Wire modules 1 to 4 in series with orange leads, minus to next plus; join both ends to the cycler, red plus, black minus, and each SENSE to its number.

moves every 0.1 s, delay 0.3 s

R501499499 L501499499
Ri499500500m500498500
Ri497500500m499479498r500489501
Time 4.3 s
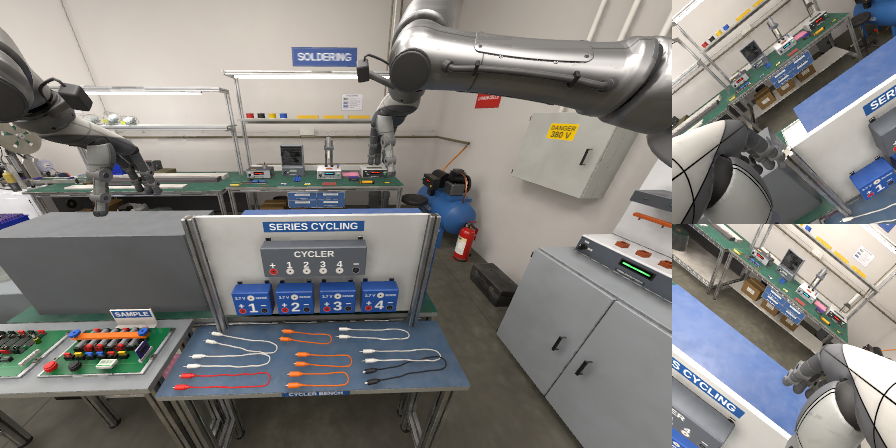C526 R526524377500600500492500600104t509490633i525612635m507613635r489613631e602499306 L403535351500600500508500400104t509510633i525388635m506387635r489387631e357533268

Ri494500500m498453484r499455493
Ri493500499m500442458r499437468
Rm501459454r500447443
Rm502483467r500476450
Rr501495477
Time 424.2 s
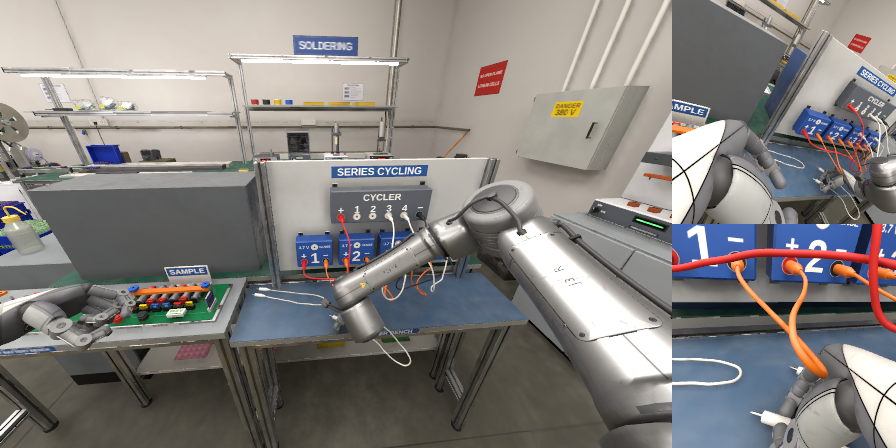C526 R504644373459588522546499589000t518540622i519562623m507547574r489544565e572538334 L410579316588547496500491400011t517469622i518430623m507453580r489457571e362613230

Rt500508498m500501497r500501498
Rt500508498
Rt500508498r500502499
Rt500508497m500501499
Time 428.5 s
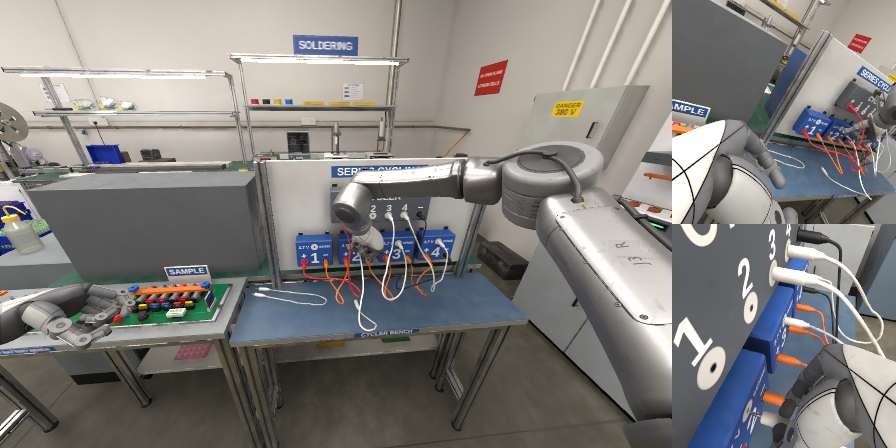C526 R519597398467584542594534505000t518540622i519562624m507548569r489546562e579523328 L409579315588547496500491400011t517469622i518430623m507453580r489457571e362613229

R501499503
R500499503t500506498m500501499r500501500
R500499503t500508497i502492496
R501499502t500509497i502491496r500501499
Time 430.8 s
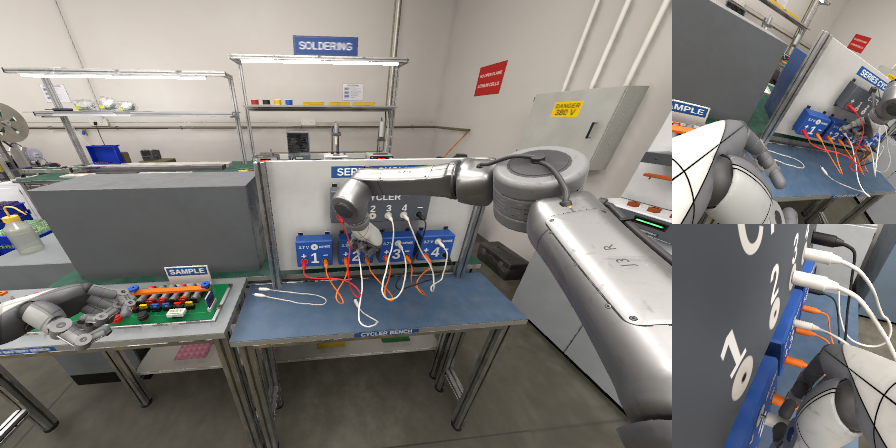C526 R519597402467586540594534505000t518540622i519561623m507549567r489547560e576524330 L409579316588547496500491400011t517469622i518430623m507453580r489457571e362613230

R500500496t500499500i500501500
R501501493t500498500i500502500
R502501491501500500500t499494500i499506500m500500501r500499501
R502501490t499494500i499506500m500499506r500498505
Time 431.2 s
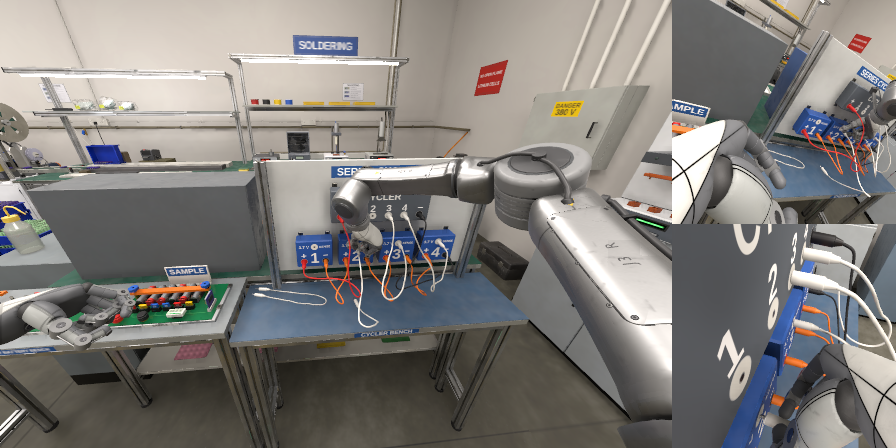C526 R519597401467585540594534505001t518539622i519562623m507549567r489547560e577523329 L409579315588547496500491400011t517469622i518430623m507453580r489457571e362613229

R502500492t499496500i499504500m500498508r500497507
R501500496t500499500i500501500m500498508r500497507
Ri500499500m500500506r500499506
Rm500500502
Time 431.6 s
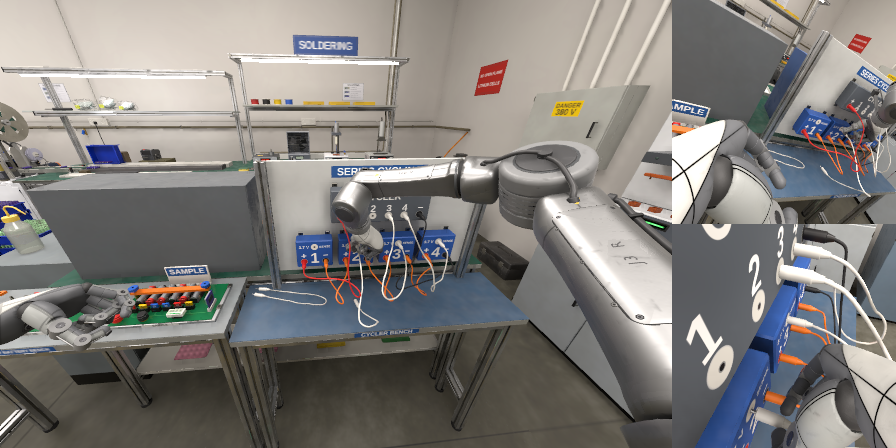C526 R519597398467585541594534506008t517534622i518568624m507548569r489546562e578522328 L409579315588547496500491400011t517469622i518430623m507453580r489457571e362613229

Rm500501503r500500503
R501499499501501501500t501504500i501496500
R501500499t501505500i501495500r500500501
R501500500t501505500i501495500m500500501
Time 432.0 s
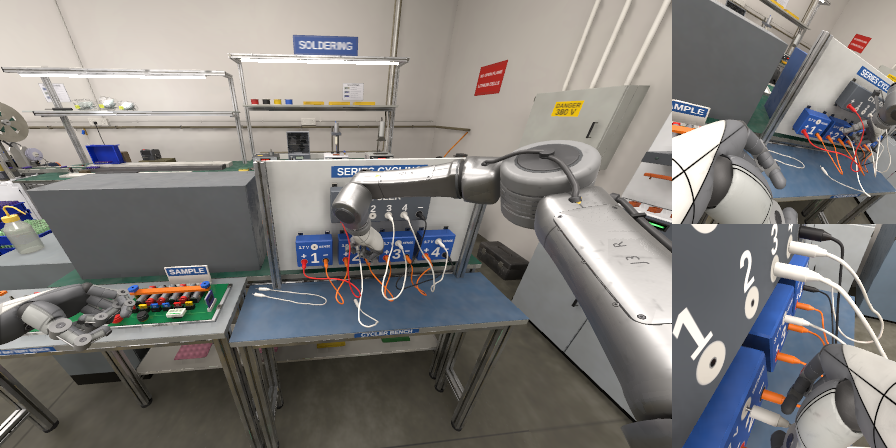C526 R519598397467585541594534505009t517533622i518568624m507547578r489543570e578522328 L409579315588547496500491400011t517469622i518430623m507453580r489457571e362613229

Rt501505500i500495500
Rt501505500i500495500
Rt500501499i500499499
Rt501512495i502488493m500500498r500500498
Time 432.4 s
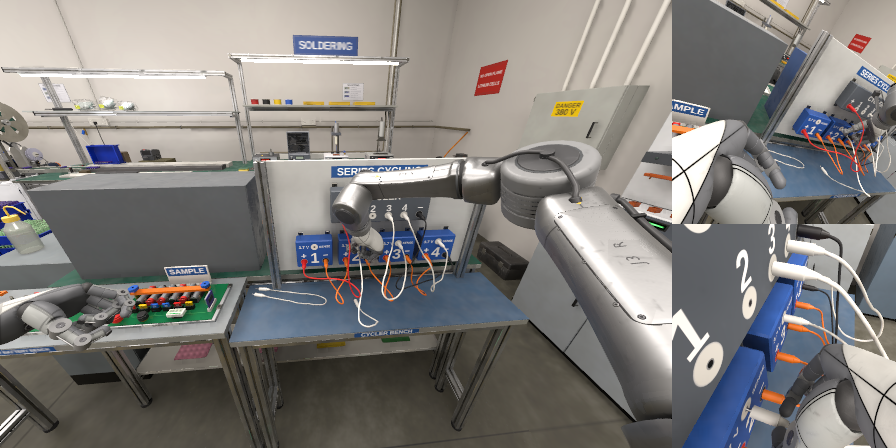C526 R519598398466585542594535505002t517537622i519564624m507547580r489543572e578523328 L409579315588547496500491400011t517469622i518430623m507453580r489457571e362613229

Rt503523489i505478485m500500496r500500497
Rt504530484i507472480r500500497
R501499501t503530484i506472480m500500497r500500497
R501498503t504532482i507471478m500500497r500500497
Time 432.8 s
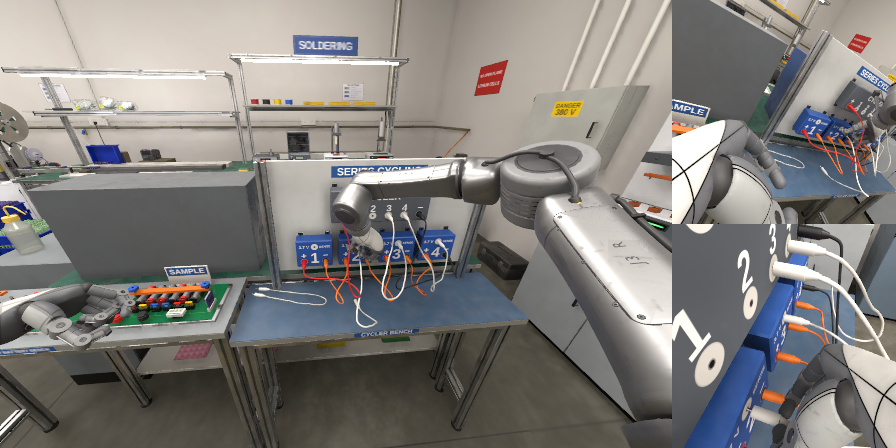C526 R519598398466585542594535505000t518539622i519562623m507547580r489543571e578523328 L409579315588547496500491400011t517469622i518430623m507453580r489457571e362613229

R501498504t504532482m500500497r500500497
R501499504t504532482m500500497r500500497
R502499505t504532482m500500497r500501497
R502499505t504532482m500500497r500501497
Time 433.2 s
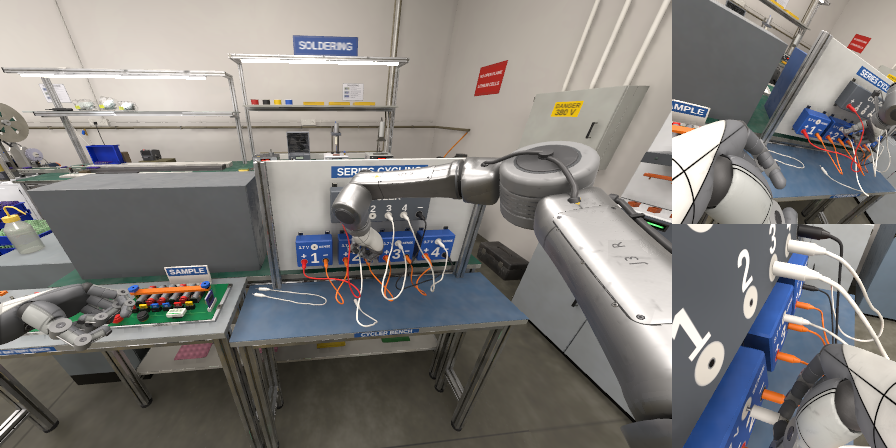C526 R519598398466585541594535505000t518542621i520559622m507547575r489543567e578523329 L409579316588547496500492400011t517469622i518430623m507453580r489457571e362613230

R501499505t504532481m500500497r500501497
R501499505t504532481m500501497r500501498
R501499505t504532481
R502499506t504532482r500502499
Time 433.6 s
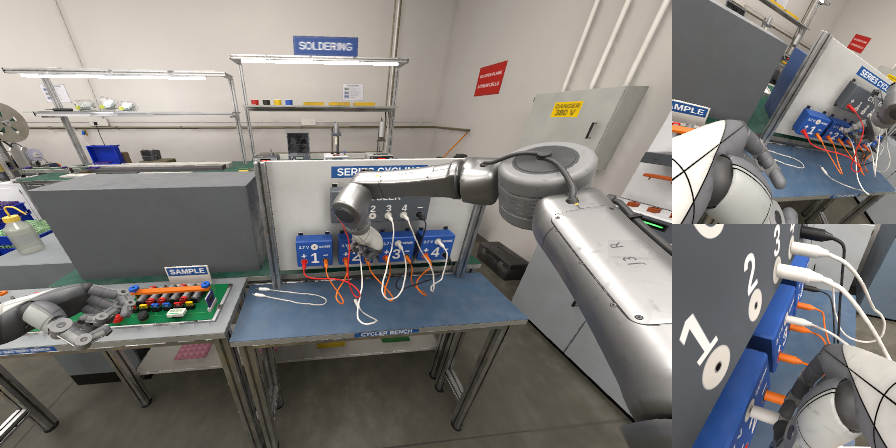C526 R519598399466585541594535505000t518542621i519559622m507547571r489544563e578523329 L409579316588547496500492400011t517469622i518430623m507453580r489457571e362613230

R502499507t504532482
R501499508t504532482
R501500509t504532481
Rt504532482
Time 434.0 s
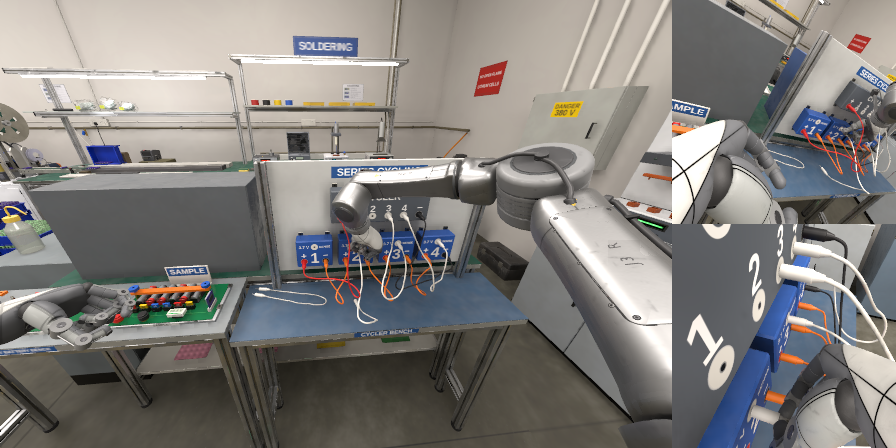C526 R519597400466585541594535505000t518542621i519559622m507548568r489546561e577523330 L409579316588547496500492400011t517469622i518430623m507453580r489457571e362613230

Rt504532482
Rt504532482i507471479
Rt504532482
Rt504532482
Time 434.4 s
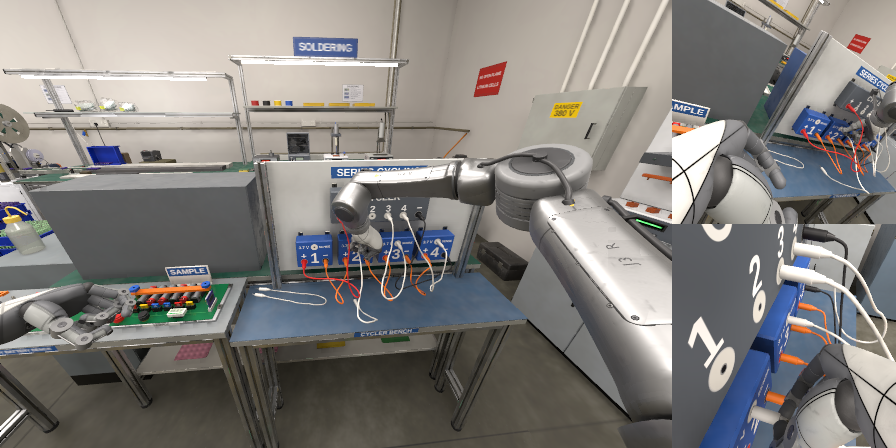C525 R519597400466585541594535505000t518542621i519559622m507548568r489547560e577524330 L409579316588547496500492400011t517469622i518430623m507453580r489457571e362613231

R501499506t503528485i506474483m500500501r500500501
R501499500t501513494i503488493m500499505r500498505
R501499498t499495500i500505500m499499510r500499507
R501499498t498490501i498510502m499500507r500498509
R501498498t498489501i495511501m500500507
R502497496i497508501m500500504
R504493492t500498500i499502500m500500502r500499501
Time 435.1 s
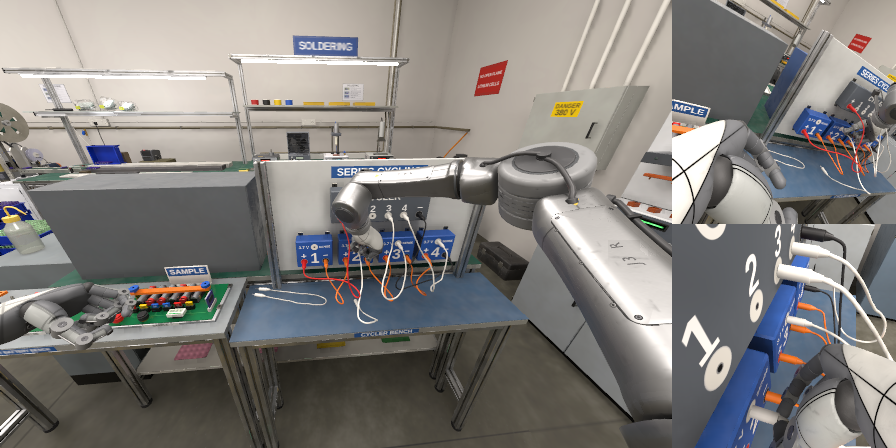C526 R519598399466585542594535505000t518541621i522561622m507547573r489545565e578523329 L409579316588547496500491400011t517469622i518430623m507453580r489457571e362613230

R506488489i500499500m500500501
R507481482500500499500
R508473473500499497500
R507472463500498495500
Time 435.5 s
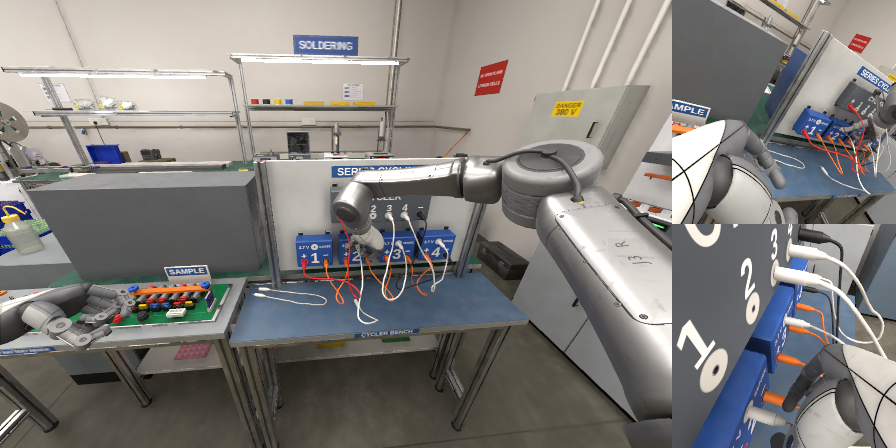C526 R520596397466585542594535505012t516531622i518571623m507547580r489544571e580521327 L410579315588547496500491400011t517469622i518430623m507453580r489457571e362613229

R505475456500498494500
R499481453500498493500
R492489451499497493500e491481492
R485498452499497493500e482485497
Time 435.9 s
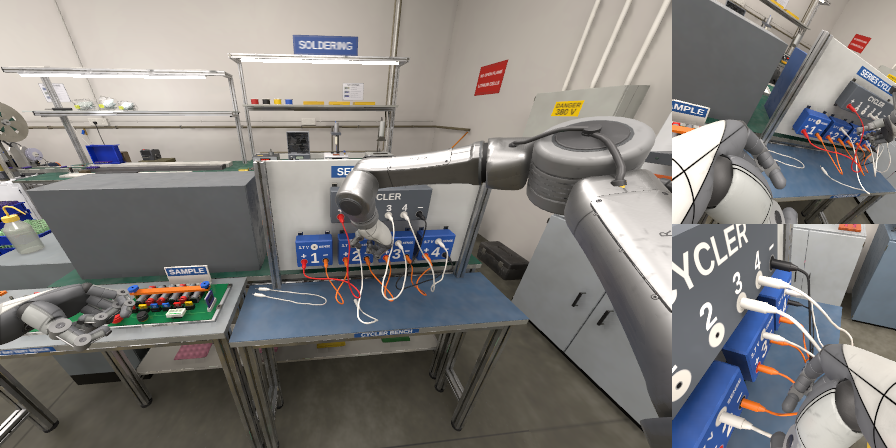C526 R522587386469586542595531507011t517531622i518570623m507547580r489543571e584514323 L409579315588547496500491400011t517469622i518430623m507453580r489457571e362613229

R479507454499498494500e472492503
R473516460499498494500
R470523466500498493500
R469530473500498494500
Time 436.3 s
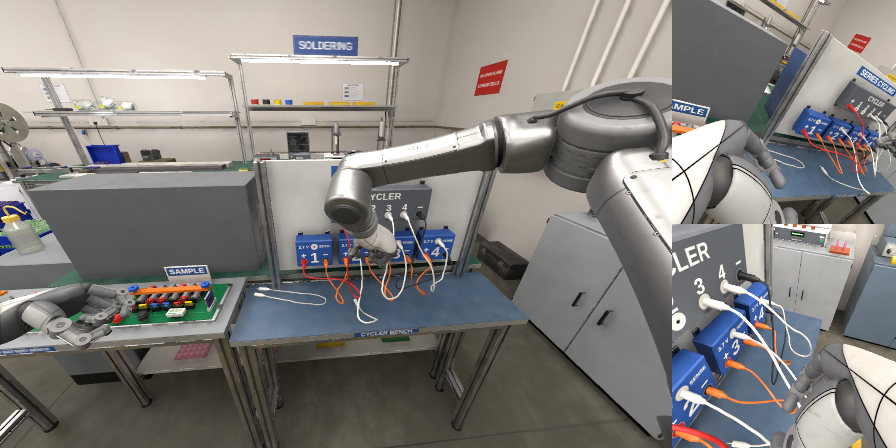C526 R519581366476588541597521511011t517531622i518570623m507547580r489543571e582505319 L409578316588547496500491400011t517469622i518430623m507453580r489457571e362613230

R470536480499498494500
R473541488499497494500
R477544495500497494500
R483545503501498495500
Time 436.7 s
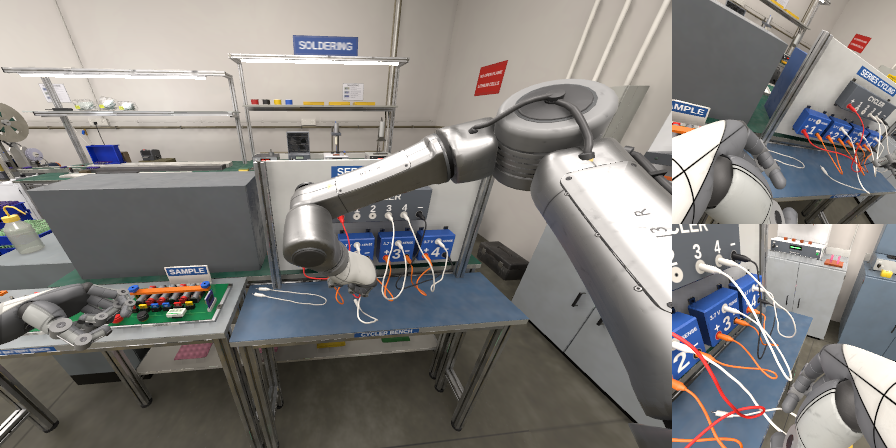C526 R507591351483590541598512513011t517531622i518570623m507547580r489543571e564507324 L410579316588547496500491400011t517469622i518430623m507453580r489457571e362613230

R490547510500498495500
R498546518500497494500
R505543524501497494500
R512537529501497495500
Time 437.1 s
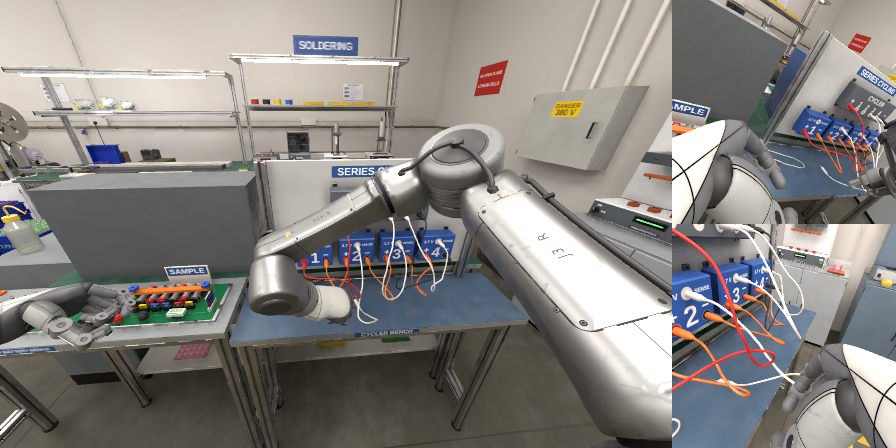C526 R497611349491591540599502516011t517531622i518570623m507547580r489543571e545519328 L410579316588547496500491400011t517469622i518430623m507453580r489457571e362613230

R518531533500497495500
R522524537500497495500
R525517541501498494500
R523508540501498495500
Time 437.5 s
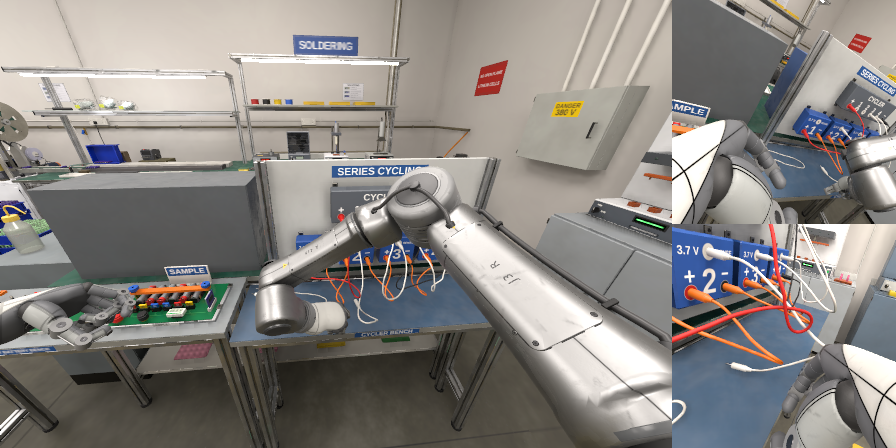C526 R498630359498592540598493520011t517531622i518570623m507547580r489543571e538534331 L410579315588547496500491400011t517469622i518430623m507453580r489457571e362613230

R519501536501498496500
R513498524501499498500
R507497510
hold
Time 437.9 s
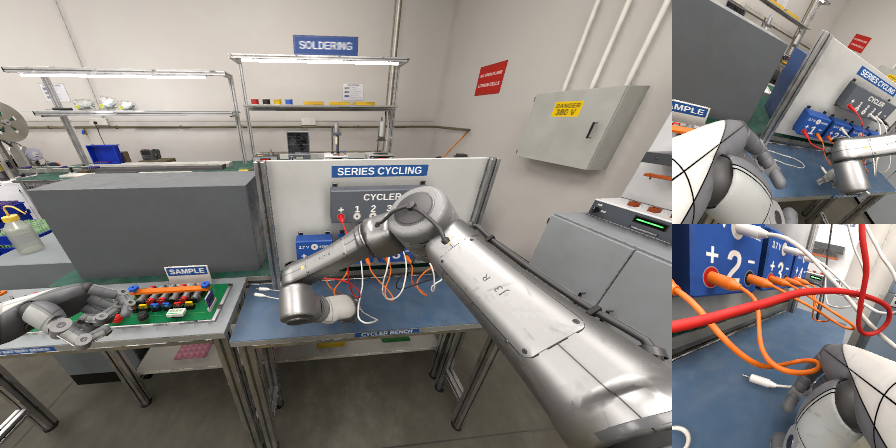C526 R507639376505592540596485524011t517531622i518570623m507547580r489543571e541541333 L410579315588547496500491400011t517469622i518430623m507453580r489457571e362613229

hold
R503500501501499500500
R513503507504496500500
R524505513507494500500
